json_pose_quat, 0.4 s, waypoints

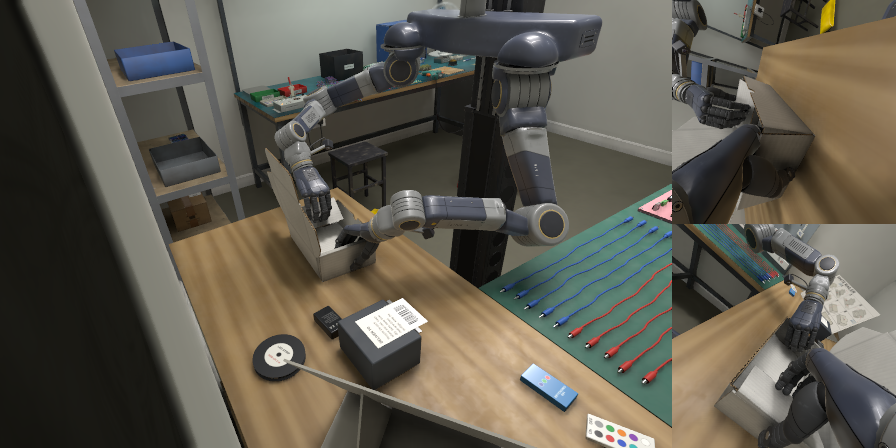R 473 -70 67, 5 10 -99, 0 100 10, 50, tips 17 -8 123, 21 58 125, 6 57 124, -13 58 122, -27 61 109. L 493 118 22, 52 -7 -85, 21 98 4, 2, tips 18 -41 123, 24 -60 125, 4 -58 125, -13 -56 122, -27 -56 108. Base. Camera 879 787 637, -39 -75 -54, -86 51 -7
{"right": {"position": [0.473, -0.070, 0.067], "rotation": [0.024, 0.001, 0.999, 0.049], "gripper": 0.050, "thumb": [0.017, -0.008, 0.123], "index": [0.021, 0.058, 0.125], "middle": [0.006, 0.057, 0.124], "ring": [-0.013, 0.058, 0.122], "little": [-0.027, 0.061, 0.109]}, "left": {"position": [0.493, 0.118, 0.022], "rotation": [0.271, 0.106, 0.957, -0.009], "gripper": 0.002, "thumb": [0.018, -0.041, 0.123], "index": [0.024, -0.060, 0.125], "middle": [0.004, -0.058, 0.125], "ring": [-0.013, -0.056, 0.122], "little": [-0.027, -0.056, 0.108]}, "base": [0.000, 0.000, 0.000]}

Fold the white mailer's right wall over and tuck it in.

{"right": {"position": [0.470, -0.098, 0.032], "rotation": [0.124, -0.045, 0.991, 0.038], "middle": [0.004, 0.058, 0.125], "ring": [-0.013, 0.059, 0.122], "little": [-0.028, 0.062, 0.110]}, "left": {"position": [0.493, 0.118, 0.017], "rotation": [0.266, 0.109, 0.958, -0.015], "gripper": 0.000, "thumb": [0.017, -0.081, 0.098], "index": [0.020, -0.038, 0.115], "middle": [0.004, -0.049, 0.121], "ring": [-0.012, -0.051, 0.119], "little": [-0.027, -0.055, 0.108]}}
